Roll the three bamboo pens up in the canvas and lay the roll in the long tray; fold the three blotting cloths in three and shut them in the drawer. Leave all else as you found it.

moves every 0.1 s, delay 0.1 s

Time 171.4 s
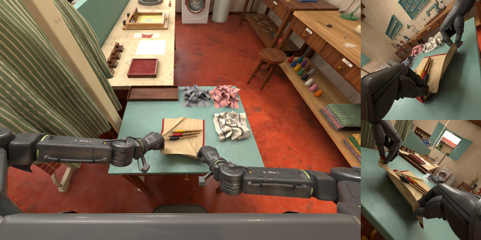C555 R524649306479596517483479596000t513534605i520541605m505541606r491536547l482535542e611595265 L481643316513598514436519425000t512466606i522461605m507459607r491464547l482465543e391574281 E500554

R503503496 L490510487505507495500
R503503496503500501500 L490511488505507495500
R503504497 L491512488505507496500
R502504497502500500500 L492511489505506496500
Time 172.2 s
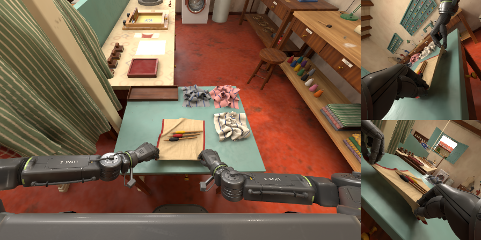C555 R525651305478595522483474595000t513535605i521542605m505541606r491536547l482535542e611597263 L475650308526594522429534439000t513466606i522460605m507458607r491464547l482465543e385579267 E500554

L499500500t501484495
hold
hold
R502496501499500500500 L501496502500499502500
R502493503497501499500 L502493504499498503500
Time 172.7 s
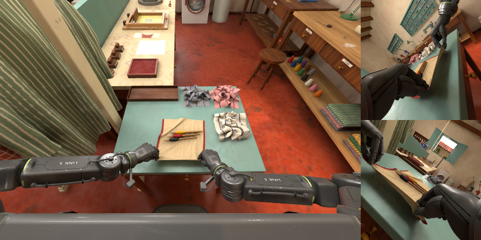C555 R525651305478595522483474595000t513535605i521542606m505541606r491536547l482535542e611597263 L475650308527594522429535439000t513465606i522459605m507458607r491464547l482465543e385579266 E500554

R502489508495501498500 L504490508497496504500
R502487511493502497500 L504488510496495505500
R502485514491503497500 L503487512494495505500
R502485516490504496500e495491523 L503487513494496505500
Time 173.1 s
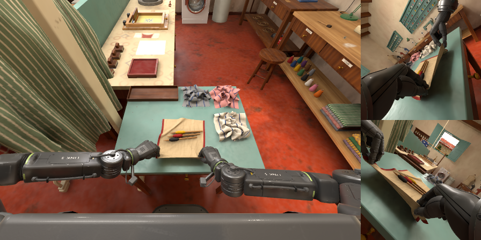C555 R525649307480596518484479596000t513535605i521542606m505541606r491536547l482535542e611595265 L476648310523595520429531436000t513465606i522459605m507458607r491464547l482465543e386577271 E500554

R502486518489504495500 L503488515493496504500
R502488519489504494500 L503490515493496504500e509483524
R502490519489504494500 L502491516493496504500
R502492519490504495500 L502493517493496505500
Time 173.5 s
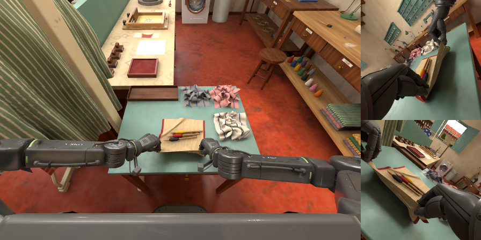C555 R526645312485599508487490599000t513535605i521542606m505541606r491536547l482535542e609592273 L477644314518597515431523431000t513465606i522459605m507458607r491464547l482465543e388572278 E500554

R502494519491503496500 L502495517493496505500
R503496519492503496500 L503497517493496504500
R503498519493502497500 L502498518494495504500
R503499519494502497500 L502499518494495505500
